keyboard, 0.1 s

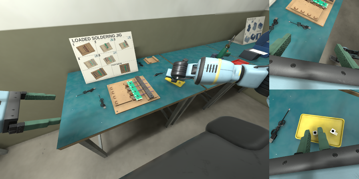R 284 408 509, 29 73 61, 90 0 -43, 19. L -282 268 169, 60 64 48, 62 0 -78, 110. Base. Head -23 46. Camera 448, 0 72 69, 100 0 0

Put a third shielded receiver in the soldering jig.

R> d1 f5 w3
